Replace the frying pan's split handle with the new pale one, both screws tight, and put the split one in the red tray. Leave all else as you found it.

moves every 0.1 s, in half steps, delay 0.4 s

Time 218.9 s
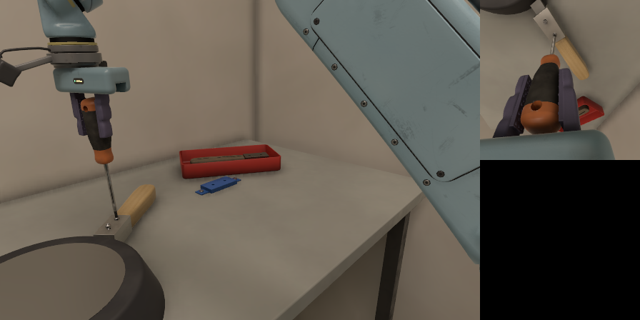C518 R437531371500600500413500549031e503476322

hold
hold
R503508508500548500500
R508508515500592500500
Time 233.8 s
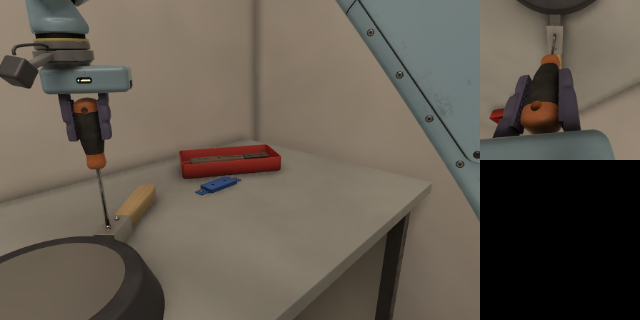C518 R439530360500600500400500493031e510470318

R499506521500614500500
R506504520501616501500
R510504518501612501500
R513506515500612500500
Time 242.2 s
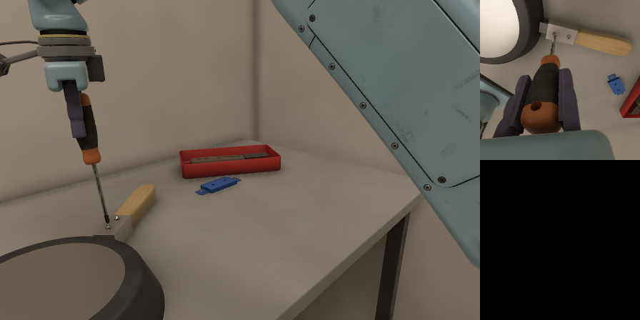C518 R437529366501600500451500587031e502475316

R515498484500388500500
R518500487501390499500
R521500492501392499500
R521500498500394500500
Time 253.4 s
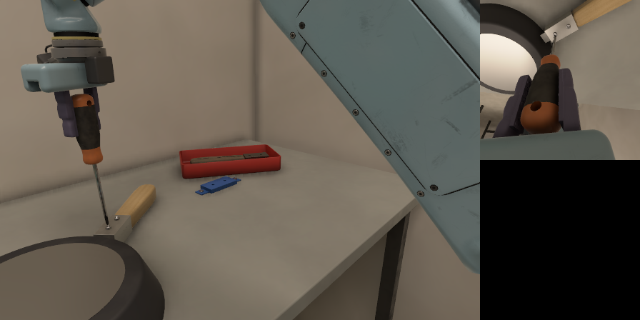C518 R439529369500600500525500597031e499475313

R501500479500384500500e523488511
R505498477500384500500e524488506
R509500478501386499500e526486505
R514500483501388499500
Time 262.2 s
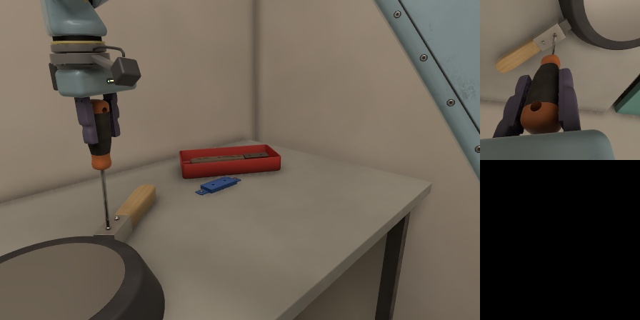C518 R444531359501600501453501412031e516468321

R481506512500612503500
R484506517500612503500
R486506520500616503500
R491506522501616501500
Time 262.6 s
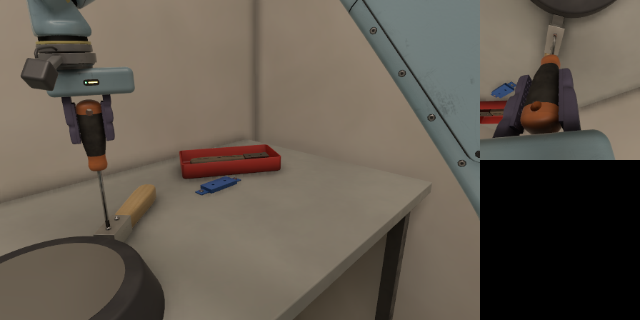C518 R440531359501600500404501472031e510470318

R495506523501618501500
R498506520501598501500
R500506511501552501500
R499506504501518501500
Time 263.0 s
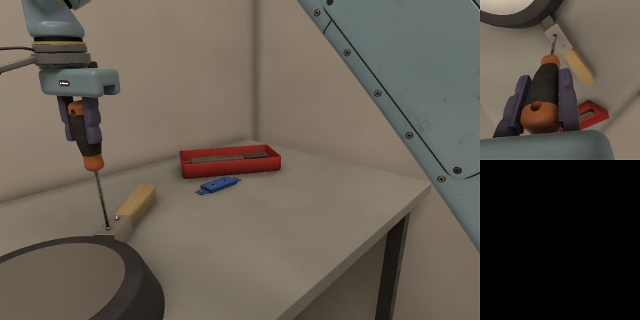C518 R437531363501600500414501551031e505473317

hold
hold
R502506507501538501500
R505506513501574501500e496502499
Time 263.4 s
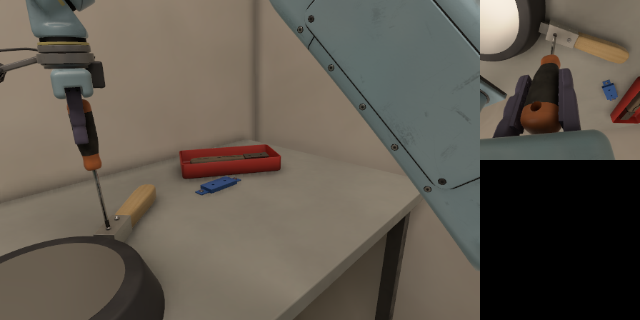C518 R437531366500600500452500588031e501475316

R508506515500588500500
R509506514500584500500
R506506508500556500500
R503506503503526500500
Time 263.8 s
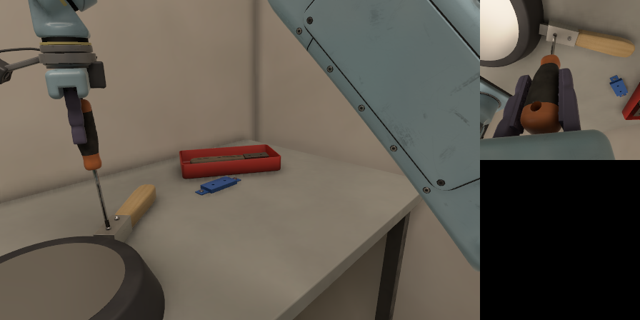C518 R437531367500600500469500595031e501475316

hold
hold
R504506504500528500500
R506506505500548500500
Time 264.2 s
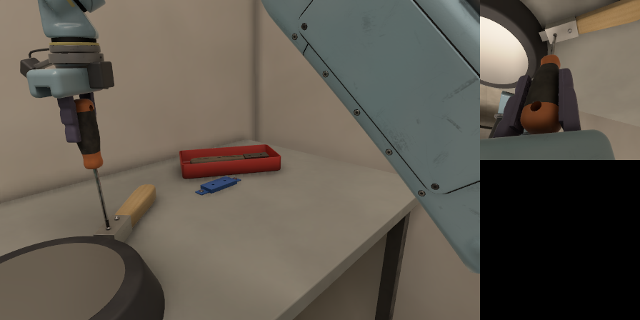C518 R438531369500600500513500599031e500476315

R504506504500538500500
hold
hold
R499506499501498499500
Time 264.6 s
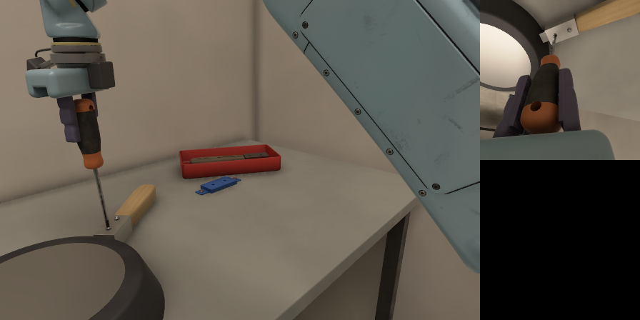C518 R439531369499600500525500597031e500475314

R499502499501490499500
R501480501500490500500
R513456510500498500500
R545460526506504505500
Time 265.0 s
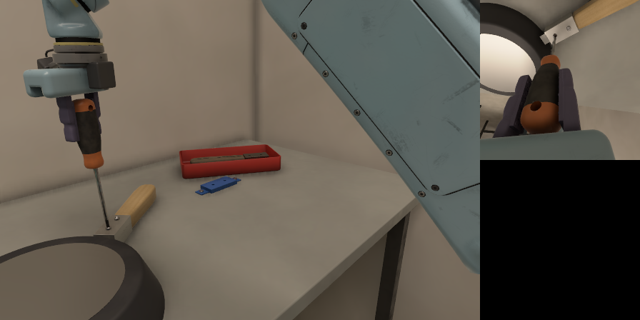C518 R439531369500600500533500594031e500475314

R574486544512508511500
R595500556513512515500
R599508561513512515500
R602510563513512515500
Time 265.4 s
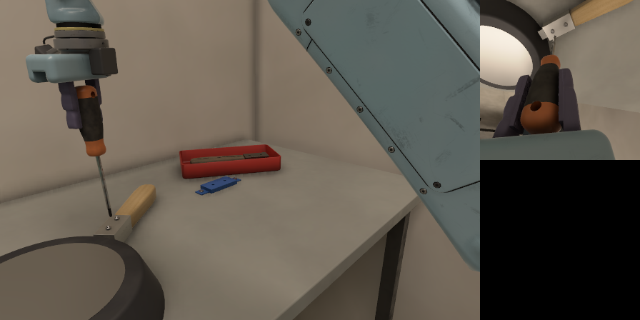C518 R441525371499600501529499596031e501475314

R602510563512512517500
R604510562513514518500
R604510562513514518500
R604510562513512518500
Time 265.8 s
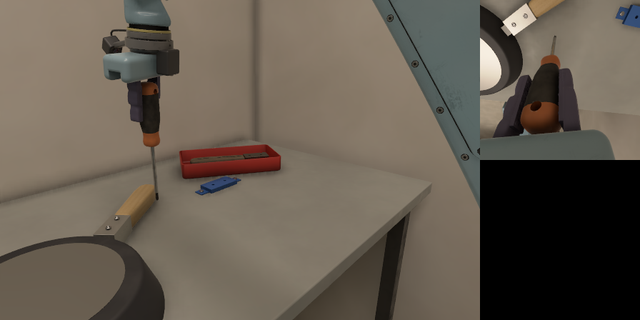C518 R462526383489599512537493592031e514465312

R602510563512512517500
R604510562512512517500
R601510562512510519500
R601510562512510519500
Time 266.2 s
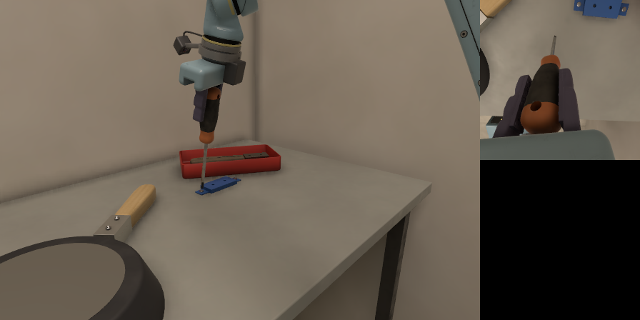C518 R484528397478595523547490587031e527460312

R602510563512512519500
R605510563509512520500
R602508561509510520500
R602508563511510521500
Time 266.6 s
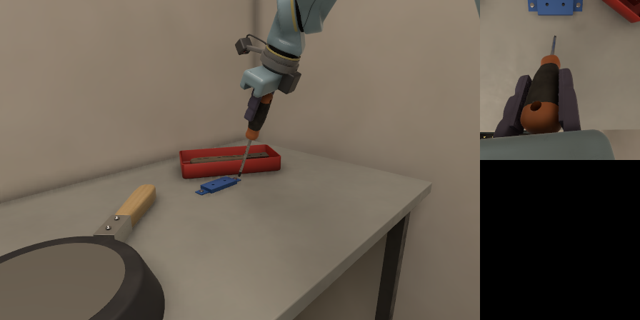C518 R507531410467588533556490582031e537458316

R601510562511510521500
R604510562511510521500
R602510561511508521500e557528559
R592518557508506518500
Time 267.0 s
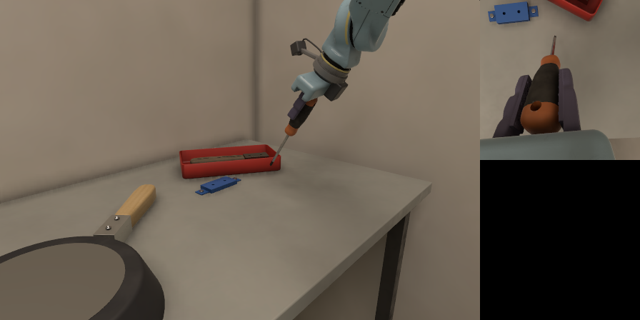C518 R529533424458580543564493577031e545460325

R579532547508506515500
R543550527505504510500
R517560511
R501540501
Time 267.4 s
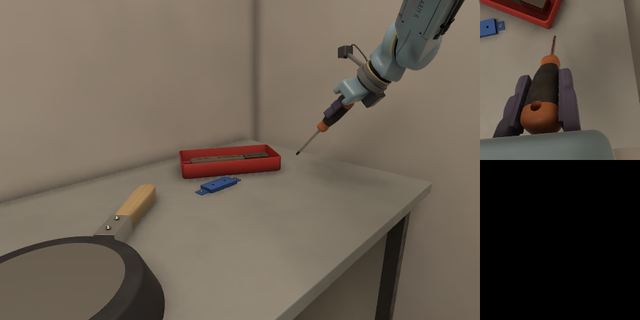C518 R552535437449569552570498572031e556465337

R501514499
hold
hold
R505520494
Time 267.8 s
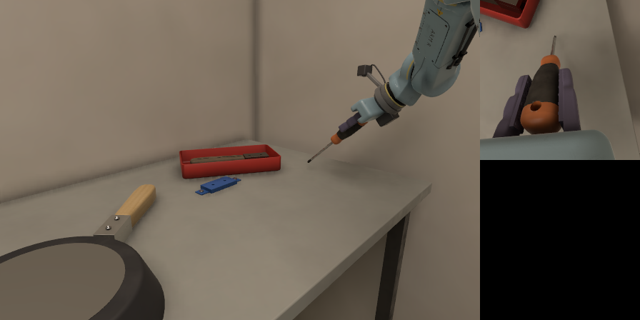C518 R560546442446565554571500570031e563472347

R512542487
R518550481
R521556478
R519556480
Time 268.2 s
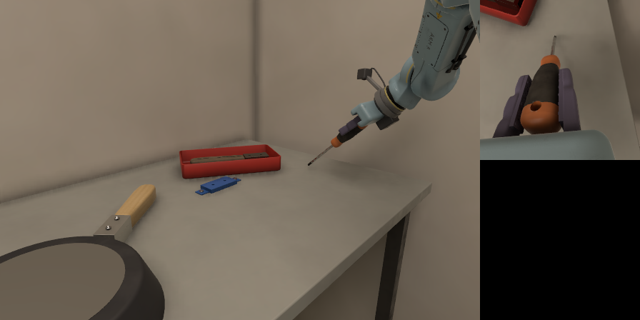C518 R560547442447565554571500570031e563472347

R518558481
R515556484
R514558485
R510548490
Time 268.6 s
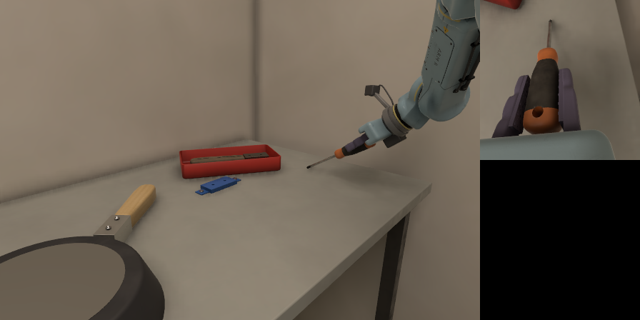C518 R564557438446563555572500570032e566474349

R504538493
R503532494
R503528497
R503520497
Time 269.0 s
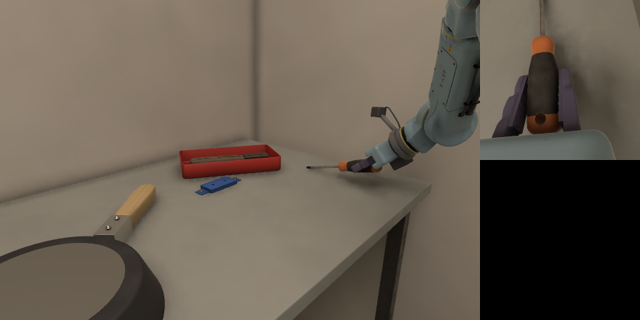C518 R567568435446563555572500570032e570478353

hold
hold
R501504499497500497515
R500502500
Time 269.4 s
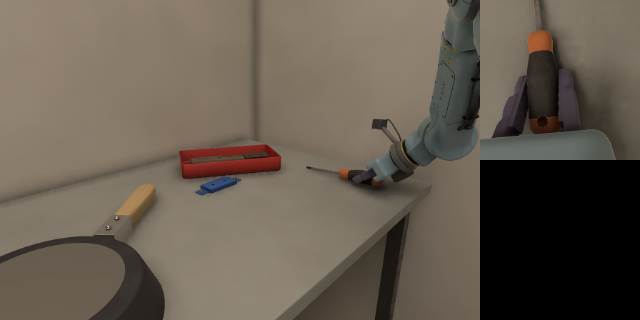C518 R568574434446563556572500570032e571481356

R501500501
R503490503
R507468498
R508444491501500499514
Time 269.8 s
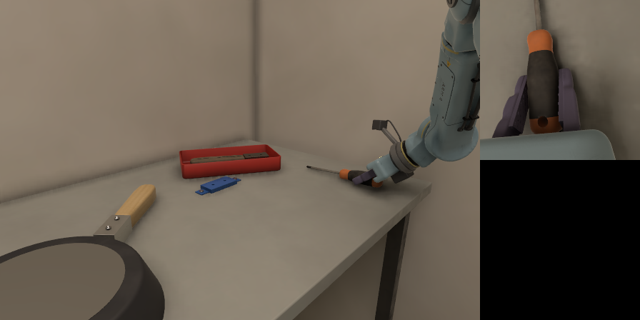C518 R568575434446564555572500570035e571481356

R507430481
R503424470
R494422453
R487422441
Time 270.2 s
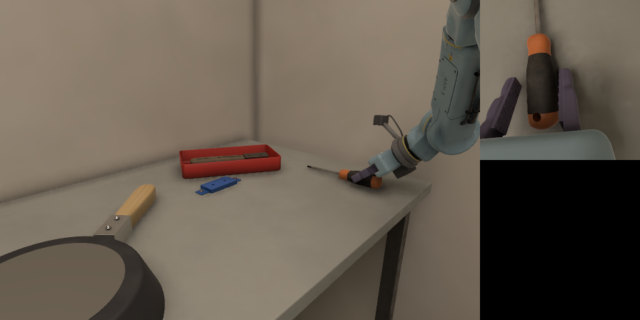C518 R569570434447564555572500570048e571479355

R484424438
R486436445
R492464468
R498488490
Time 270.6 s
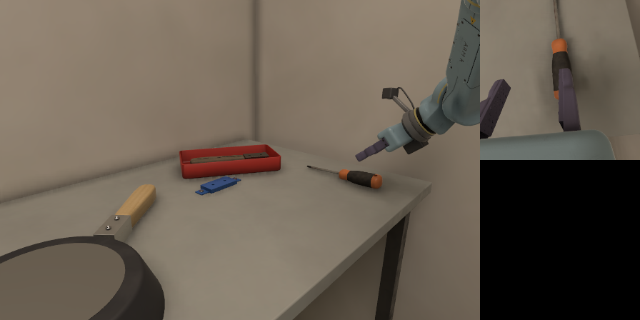C518 R569553426447564555572499570060e569470343

hold
hold
R500500500
hold
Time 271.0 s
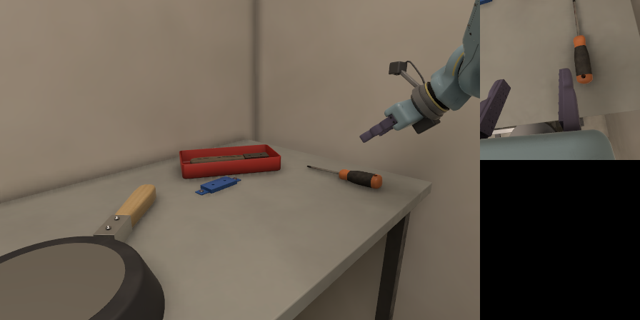C518 R567542416447564555572499570060e566461328

hold
hold
hold
hold
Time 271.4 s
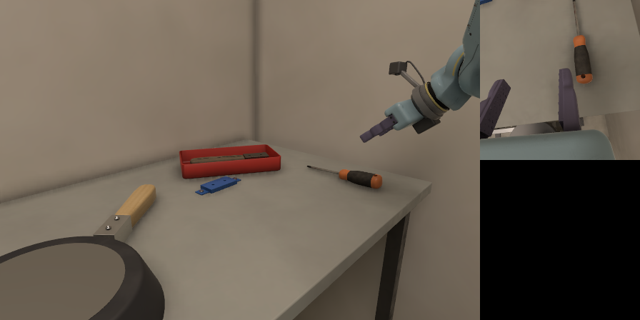C518 R567542416447564555572499570060e566461328

hold
hold
hold
hold
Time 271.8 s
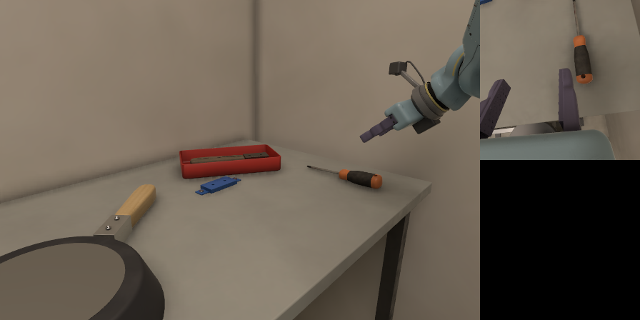C518 R567542416447564555572499570060e566461328

done
